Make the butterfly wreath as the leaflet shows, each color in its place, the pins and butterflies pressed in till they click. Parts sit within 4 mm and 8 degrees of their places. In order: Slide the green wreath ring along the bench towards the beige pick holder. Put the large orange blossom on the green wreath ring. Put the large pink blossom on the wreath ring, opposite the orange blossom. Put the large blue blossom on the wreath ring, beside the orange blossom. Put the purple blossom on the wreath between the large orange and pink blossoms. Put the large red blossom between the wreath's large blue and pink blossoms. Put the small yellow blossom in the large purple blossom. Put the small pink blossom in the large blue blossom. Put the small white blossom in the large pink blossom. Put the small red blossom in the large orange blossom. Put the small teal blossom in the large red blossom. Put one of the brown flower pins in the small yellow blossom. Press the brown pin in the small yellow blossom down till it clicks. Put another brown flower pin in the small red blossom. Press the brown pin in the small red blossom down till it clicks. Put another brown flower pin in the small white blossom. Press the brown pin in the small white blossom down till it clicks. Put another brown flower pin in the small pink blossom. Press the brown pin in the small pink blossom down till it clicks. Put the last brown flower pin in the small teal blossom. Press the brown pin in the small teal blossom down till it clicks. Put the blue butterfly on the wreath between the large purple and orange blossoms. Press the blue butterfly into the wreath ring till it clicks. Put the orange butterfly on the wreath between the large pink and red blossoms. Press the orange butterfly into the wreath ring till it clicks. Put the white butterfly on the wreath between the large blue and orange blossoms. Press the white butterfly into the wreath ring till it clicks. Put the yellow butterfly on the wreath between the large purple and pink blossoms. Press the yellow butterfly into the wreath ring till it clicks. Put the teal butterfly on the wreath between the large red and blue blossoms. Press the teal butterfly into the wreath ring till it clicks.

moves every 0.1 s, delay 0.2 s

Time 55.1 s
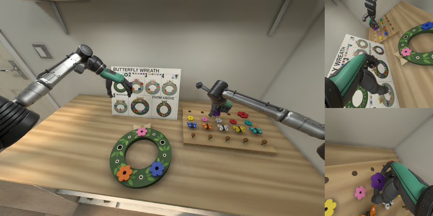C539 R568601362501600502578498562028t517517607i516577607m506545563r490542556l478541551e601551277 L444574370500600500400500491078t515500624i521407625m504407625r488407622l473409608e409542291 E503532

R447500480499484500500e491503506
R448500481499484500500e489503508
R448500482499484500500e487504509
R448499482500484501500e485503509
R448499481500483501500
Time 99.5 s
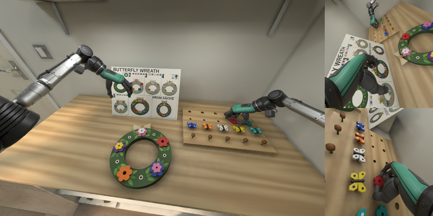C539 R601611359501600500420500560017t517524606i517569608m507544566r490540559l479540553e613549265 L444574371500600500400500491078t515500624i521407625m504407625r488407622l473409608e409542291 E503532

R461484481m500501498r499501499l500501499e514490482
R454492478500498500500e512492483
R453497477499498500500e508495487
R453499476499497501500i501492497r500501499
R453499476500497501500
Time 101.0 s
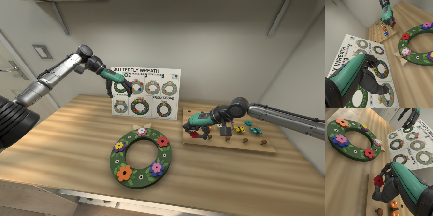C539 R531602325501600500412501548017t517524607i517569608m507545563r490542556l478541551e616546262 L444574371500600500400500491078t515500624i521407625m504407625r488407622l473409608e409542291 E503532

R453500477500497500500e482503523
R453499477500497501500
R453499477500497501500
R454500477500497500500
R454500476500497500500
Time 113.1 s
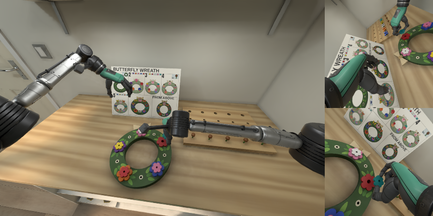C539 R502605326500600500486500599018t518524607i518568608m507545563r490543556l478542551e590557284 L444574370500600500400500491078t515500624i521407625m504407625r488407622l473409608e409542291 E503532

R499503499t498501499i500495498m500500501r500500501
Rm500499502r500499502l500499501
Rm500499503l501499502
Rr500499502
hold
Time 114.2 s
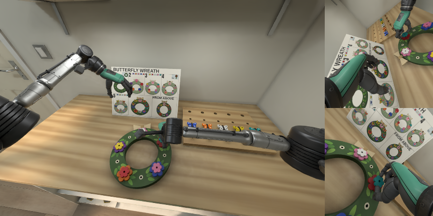C539 R500609326498600502489498599017t516523607i517568608m507544566r490542559l479541553e588559283 L444574371500600500400500491078t515500624i521407625m504407625r488407622l473409608e409542291 E503532

R500505500t500501499i501496498m500500501l500500501
Rt500501500i500499500l500500501
Rt500499500i500501500m500500499l500500499
R500499499t500498500i500502500m500500499l500500499
R500497499i500502500
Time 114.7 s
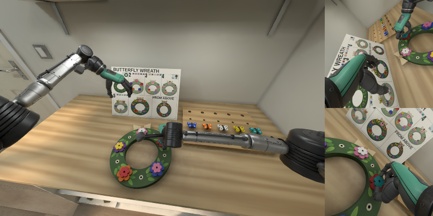C539 R500612327497600503489497599018t517523607i517568608m507544566r490542559l478541554e588561283 L444574371500600500400500491078t515500624i521407625m504407625r488407622l473409608e409542291 E503532

R500485500t499497500i499503500
R500474500t500499500m500499504r500499503l501499502
R500480500m500500506r500499505l501498503
Rm500500506l500499505
R500499500m500500505r500499504
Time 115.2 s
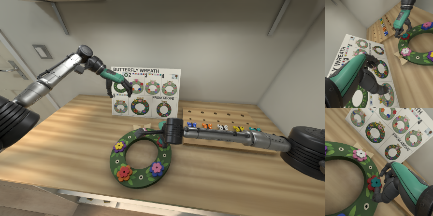C539 R500605326497600503489497599022t516520607i517572608m507543567r490541560l479540554e588558284 L444574371500600500400500491078t515500624i521407625m504407625r488407622l473409608e409542291 E503532

Rr500500502l500500503
hold
Rt501499504i499504505r500500501
Rt501490513i498514514
Rt501478517i498526516m500500501
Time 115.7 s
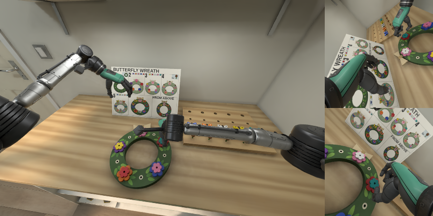C539 R500604326497600503489497599022t517521607i516573609m507543573r490541565l479539559e588558284 L444574371500600500400500491078t515500624i521407625m504407625r488407622l473409608e409542291 E503532

Rt501471512i500528509
Rt500476504l500500501
Rt497488499
Rt497495499
hold
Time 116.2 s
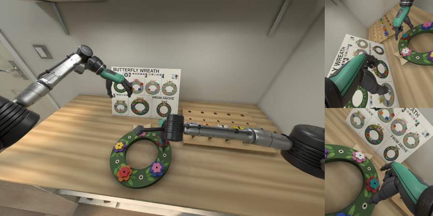C539 R500604326497600503489497599070t517489623i515605624m507543574r490540566l478539559e588558284 L444574371500600500400500491078t515500624i521407625m504407625r488407622l473409608e409542291 E503532

Rt499504501i500496501
R502493500t500512502i500488502
R506484501t500516501i500483501
R519481504500499500500t500513500i500486500e517486495
R535483506499498499500t500510500i500488500
R547487508499498499500t500511500i500488500
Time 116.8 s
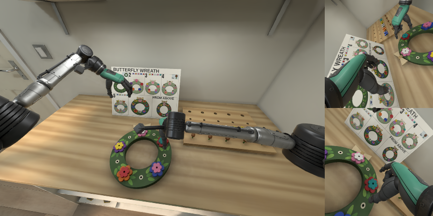C539 R502600327497600503489497599051t515501625i515591625m507543574r490540566l478539560e592555283 L444574371500600500400500491078t515500624i521407625m504407625r488407622l473409608e409542291 E503532

R551493509499498499500t500514500i500487500
R551500509499498499500t500512500i500488500
R549504508499498499500t500510500i500490500e530490469
R539508507t500509500i500496500
R525512505500499499500t500500499
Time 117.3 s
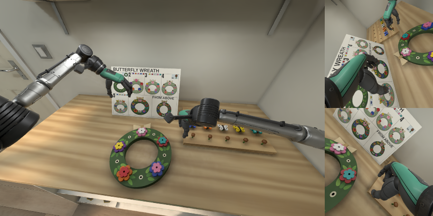C539 R525596331499600501486499599027t515517625i515574625m507543574r490540566l478539560e608550271 L444574370500600500400500491078t515500624i521407625m504407625r488407622l473409608e409542291 E503532

R513511502t500503499i500494499m500500499l501500499
Rt500502500i500498500m499500500l501500500
Rt500503500i500498500
Rt500499501i500502501
Rt500499500i500501500
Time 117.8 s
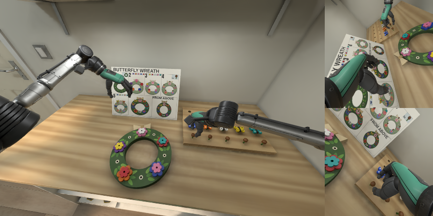C539 R537600333500600501484499599016t515524624i515567625m506543574r490540566l479539559e614549263 L444574371500600500400500491078t515500624i521407625m504407625r488407622l473409608e409542291 E503532

Rt500505499i500495499m500500499l500500499
Rt500502500i499500500m500501500l500501500
hold
Rm500500501l500500501
R500506499
R500516498t500501500i500498500
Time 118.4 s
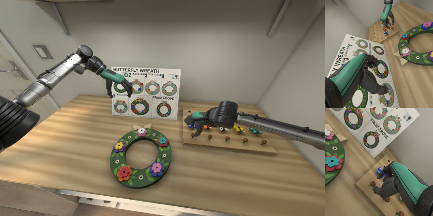C539 R537600333500600501484499599015t515526624i515568626m506544574r490540566l479539559e614549263 L444574371500600500400500491078t515500624i521407625m504407625r488407622l473409608e409542291 E503532

R500517499t500506500i500494500
R500510500
R500504500t500505500i501494500
Rt500504500i501494500
R500500499t500504500i501494500
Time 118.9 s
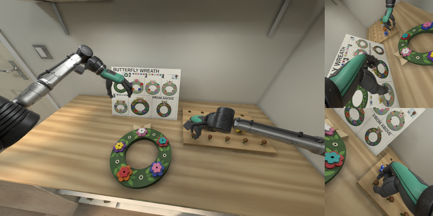C539 R537606333500600501484499599008t515530625i515564626m506543574r490540566l479539560e614551263 L444574371500600500400500491078t515500624i521407625m504407625r488407622l473409608e409542291 E503532

Rt500502499i500497499
Rt501507497i501493497m500500498r500500499l500500498
Rt501511496i501490496m500500497r500500497
Ri501491497l501500497
Rm500500497r500500497l501501497
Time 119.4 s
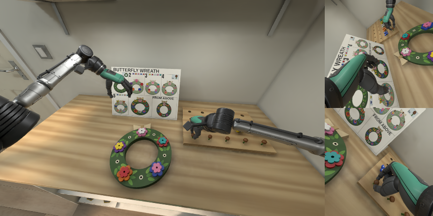C539 R537606333500600501484499599005t515531624i516560625m506543574r490540565l479539559e614552263 L444574371500600500400500491078t515500624i521407625m504407625r488407622l473409608e409542291 E503532

Rm500500497r500500497
Rm500500497r500500497l500500498
Rm500500497r500500497l500500498
hold
Rm500500497r500501497l500501498
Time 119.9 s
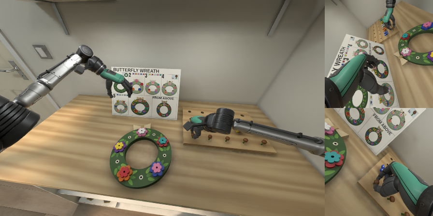C539 R537606333500600501484499599005t515532624i516560625m506544568r491540560l479540555e614552263 L444574371500600500400500491078t515500624i521407625m504407625r488407622l473409608e409542291 E503532

R500497500
R500494500m500500497l500501498
R500489500
R500484500m500500497r499501499l500501498
R495477499
R488473498499499500500
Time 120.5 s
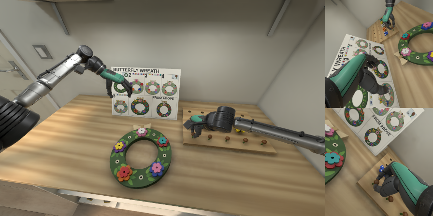C539 R537603333500600501484499599005t515532624i516560625m506544565r491541557l479541552e614550263 L444574371500600500400500491078t515500624i521407625m504407625r488407622l473409608e409542291 E503532

R474476496499497500500m500501499r500501499e489492518
R459482494500495500500
R449490493500493500500
R447496493500492500500
R447499492500492500500e465503529
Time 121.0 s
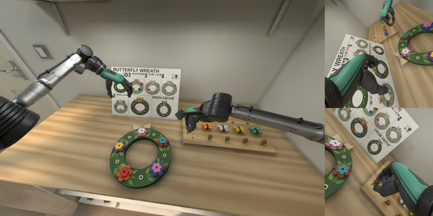C539 R523592331500600500479500598005t515532624i516560625m506545562r490542556l478542551e606548274 L444574371499600500400499491078t515500624i521407625m504407625r488407622l473409608e409542291 E503532

R447500491500492501500e465502526
R447500491500491501500e463503523
R448499492501491500500e461503521
R448499492501491500500e459502518
R447500492500491501500e458501516
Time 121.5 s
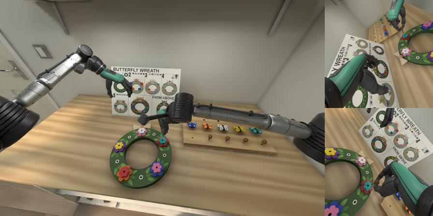C539 R497591327500600500465500594005t515532624i516560625m506545562r490542556l478542551e590550285 L444574370499600500400499491078t515500624i521407625m504407625r488407622l473409608e409542291 E503532

R447500492500492501500
R448500491500493500500
R448500492501494500500
R449503492501495501500
R460508493e465501500
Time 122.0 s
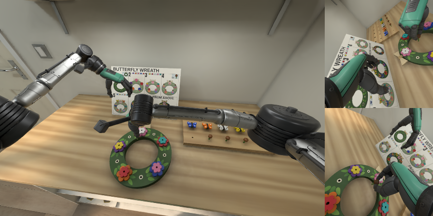C539 R466591322501600500450500586005t515532624i516560625m506545562r490542556l478542551e561550294 L444574370499600500400500491078t515500624i521407625m504407625r488407622l473409608e409542291 E503532

R475512495
R488510498
hold
hold
hold
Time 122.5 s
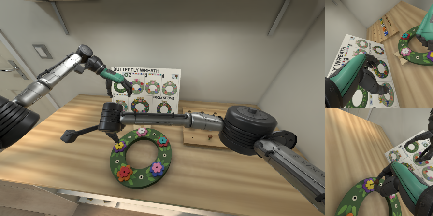C539 R450596320500600501447499585005t515532624i516560625m506545562r490542556l478542551e549551294 L444574370500600500400500491078t515500624i521407625m504407625r488407622l473409608e409542291 E503532

hold
R501501499501500502500
R502503499502500503500
R503505499502500502500
R501507499
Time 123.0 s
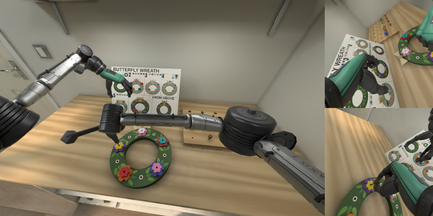C539 R450596319498600502447497585005t515532624i516560625m506545562r490542556l478542551e551552294 L444574370500600500400500491078t515500624i521407625m504407625r488407622l473409608e409542291 E503532

R499510499
R499512500
R500511500
R500509500t500507498i501493498
R501506500t500502499i500498499
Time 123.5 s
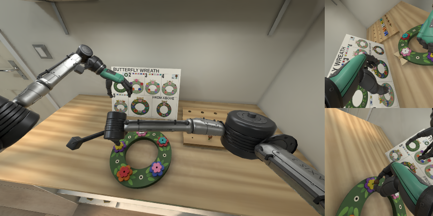C539 R450601319497600503447496585005t515532624i516560625m506545562r490542556l478542551e551555293 L444574370500600500400500491078t515500624i521407625m504407625r488407622l473409608e409542291 E503532

Rt500499500i500501500
Rt500499500i500501500
Rt500498500i500502500
Rt500498500
hold
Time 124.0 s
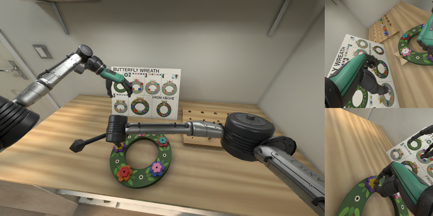C539 R451603319497600503447496585008t515531624i515562625m506545562r490542556l478542551e551556293 L444574370500600500400500491078t515500624i521407625m504407625r488407622l473409608e409542291 E503532

Ri499502500m500500502r500499501l500499501
Rr500497503
Ri500502500m500499507r500498506l501498505
Rm500499504l501499504
Rt500499501m500499507
Rm500500505r500500502l500501503
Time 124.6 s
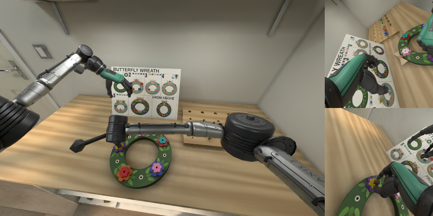C539 R451603319497600503447496585010t515529624i515566625m506544568r490540561l479540555e551556293 L444574370500600500400500491078t515500624i521407625m504407625r488407622l473409608e409542291 E503532

R500498500m500500505r500500502l500500503
R500490500r500500502
R499482501m500500502r500500502
R494486507499499499500r500500502l500500501
R491495513498499497500r500500502
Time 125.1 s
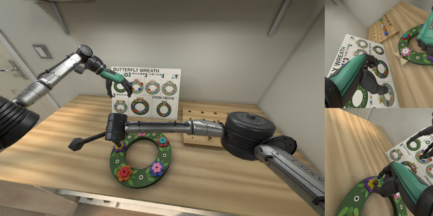C539 R451600320497600503447496585011t515528625i515566625m506543573r490540564l478540558e551555293 L444574370500600500400500491078t515500624i521407625m504407625r488407622l473409608e409542291 E503532

R493502510
R497508504499500499500
R500512500l501499501e500502499
R501517499e501504499
R501519500
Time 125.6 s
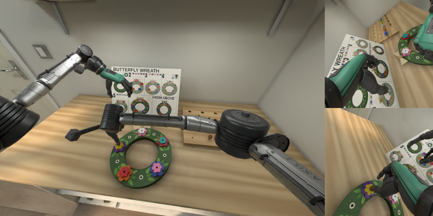C539 R448600323500600500446500584011t515528625i515566625m506543574r490540566l478540559e547554293 L444574371500600500400500491078t515500624i521407625m504407625r488407622l473409608e409542291 E503532

R501520500
R501521501t501500500
R502521501
R499501503500500500500t502498501i499501500
Rt503497501
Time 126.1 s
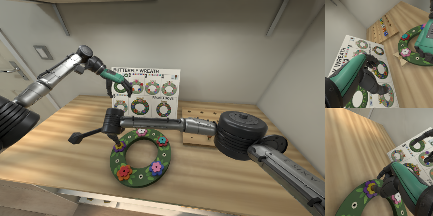C539 R447603324499600500446499584010t513529623i515566625m506543574r490540566l479539560e546555294 L443574371499600501400499491078t515500624i521407625m504407625r488407622l473409608e408542293 E503532

hold
Rt501499500
hold
R500501499t500500501
R500497499
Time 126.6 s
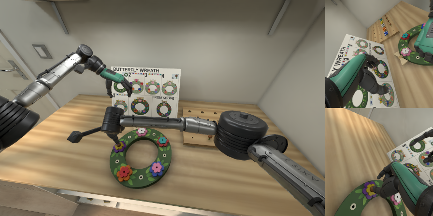C539 R447602324499600500446500584012t515528624i515567625m506543574r490540566l479539560e546554293 L444574371500600500400500491078t515500624i521407625m504407625r488407622l473409608e409542291 E503532

R500494499
R500494500
hold
hold
hold
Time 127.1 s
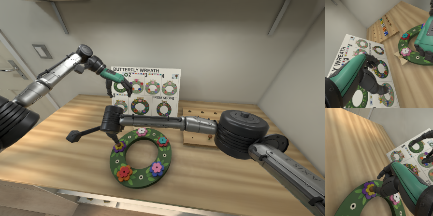C539 R447601323499600500446499584013t515527625i515567625m506543574r490540566l479539560e546554293 L444574370500600500400500491078t515500624i521407625m504407625r488407622l473409608e409542291 E503532

R507494500t500499499i500501500
R516488501500501500500
R531488502500502500500
R544492502500503500500t500499500e541495501
R551496503500504500500e547496498
